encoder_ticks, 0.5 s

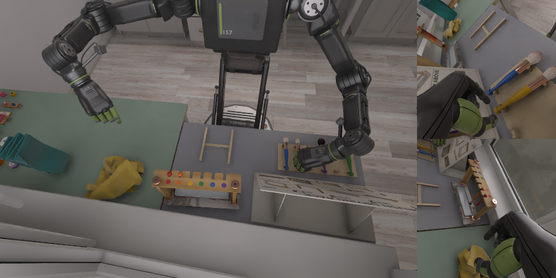R joints 71 74 -57 93 107 -74 -36, 473 -369 293, 0 0 -100, 62 78 1, 22, tips 15 21 124, 15 72 125, 7 44 74, -10 40 66, -21 39 60. L joints 20 41 -13 88 79 -87 -78, 444 294 60, 10 1 -99, -6 100 0, 11, tips 15 -29 125, 15 -66 125, 6 -43 74, -10 -40 66, -21 -39 60. Torso joints 430. Base. Camera 819 71 871, -46 -17 -87, -20 98 -8
2858,2895,1395,3102,3264,1209,1643,22,15,21,124,15,72,125,7,44,74,-10,40,66,-21,39,60,2278,2519,1905,3049,2942,1064,1160,11,15,-29,125,15,-66,125,6,-43,74,-10,-40,66,-21,-39,60,430,0,0,2048

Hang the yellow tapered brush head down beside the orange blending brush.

2858,2895,1395,3102,3264,1209,1643,22,15,21,124,15,73,125,6,44,74,-10,40,66,-22,39,60,2281,2517,1902,3046,2941,1063,1160,11,15,-28,125,15,-65,125,6,-43,74,-10,-40,66,-21,-39,59,430,0,0,2048
